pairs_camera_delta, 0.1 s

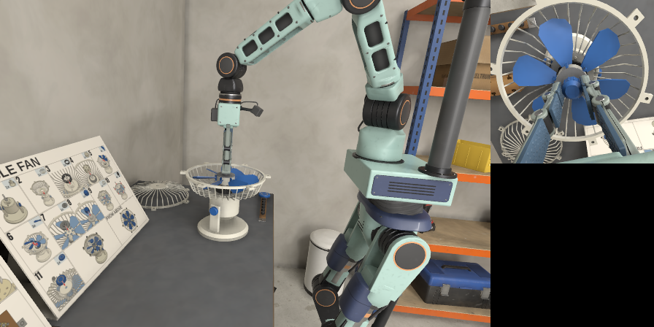R -55 4 890, -7 96 26, 1 26 -97, 29. Base. Camera 449, 7 -96 -26

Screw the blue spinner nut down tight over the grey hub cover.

position x=+0 y=-1 z=+1 rotation rx=+0.5 ry=-0.4 rz=-0.1 grip=+10 | base forward=+0 left=+0 turn_left=+0.0
